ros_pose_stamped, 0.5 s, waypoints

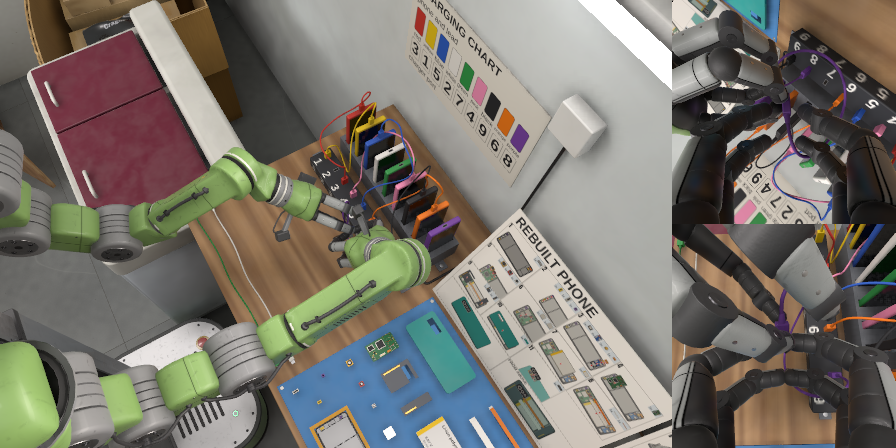R 593 -69 156, 0 59 -81, 100 0 0, 7, tips 18 -12 131, 18 10 131, -18 6 130, -18 -6 130. L 601 -36 189, 66 -46 -59, -10 73 -68, 23, tips 19 20 146, 18 -19 147, -18 -20 147, -18 20 146. Base. Camera 366 -433 1172, 19 37 -91, 87 -49 -2
right_pose: {position: {x: 0.5928, y: -0.0686, z: 0.1558}, orientation: {x: -0.673, y: -0.671, z: -0.220, w: 0.221}}
right_gripper: {position: 0.0066}
right_thumb: {thumb_x: 0.0179, thumb_y: -0.0121, thumb_z: 0.1311}
right_index: {index_x: 0.0184, index_y: 0.0104, index_z: 0.1308}
right_middle: {middle_x: -0.0184, middle_y: 0.0064, middle_z: 0.1298}
right_ring: {ring_x: -0.0184, ring_y: -0.0059, ring_z: 0.1299}
left_pose: {position: {x: 0.6009, y: -0.0356, z: 0.1891}, orientation: {x: -0.175, y: 0.875, z: -0.325, w: 0.312}}
left_gripper: {position: 0.0234}
left_thumb: {thumb_x: 0.0185, thumb_y: 0.0200, thumb_z: 0.1464}
left_index: {index_x: 0.0184, index_y: -0.0194, index_z: 0.1466}
left_middle: {middle_x: -0.0184, middle_y: -0.0199, middle_z: 0.1466}
left_ring: {ring_x: -0.0184, ring_y: 0.0199, ring_z: 0.1464}
base: {forward: 0.0000, left: 0.0000, turn_left: 0.000}

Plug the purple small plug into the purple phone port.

right_pose: {position: {x: 0.5929, y: -0.0685, z: 0.1557}, orientation: {x: -0.673, y: -0.671, z: -0.220, w: 0.221}}
right_gripper: {position: 0.0000}
right_thumb: {thumb_x: 0.0180, thumb_y: -0.0092, thumb_z: 0.1297}
right_index: {index_x: 0.0174, index_y: 0.0055, index_z: 0.1277}
right_middle: {middle_x: -0.0184, middle_y: 0.0032, middle_z: 0.1280}
right_ring: {ring_x: -0.0184, ring_y: -0.0027, ring_z: 0.1279}
left_pose: {position: {x: 0.6010, y: -0.0337, z: 0.1863}, orientation: {x: -0.208, y: 0.864, z: -0.360, w: 0.286}}
left_gripper: {position: 0.0134}
left_thumb: {thumb_x: 0.0185, thumb_y: 0.0150, thumb_z: 0.1464}
left_index: {index_x: 0.0184, index_y: -0.0144, index_z: 0.1466}
left_middle: {middle_x: -0.0184, middle_y: -0.0149, middle_z: 0.1466}
left_ring: {ring_x: -0.0184, ring_y: 0.0149, ring_z: 0.1464}
base: {forward: -0.0001, left: 0.0000, turn_left: 0.000}
